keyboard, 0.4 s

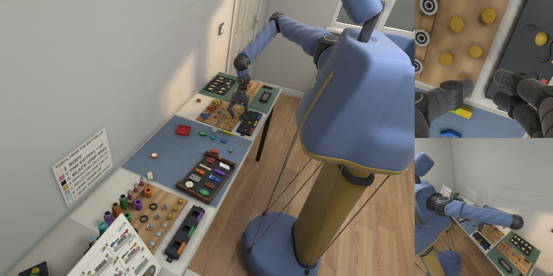R 268 993 1447, 0 100 0, 99 0 -13, 23, tips 0 -24 177, 15 22 178, -15 22 179. Base. Camera 1901, 5 63 77, 100 -7 0

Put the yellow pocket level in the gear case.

> a22 f9 s31 q37 x1
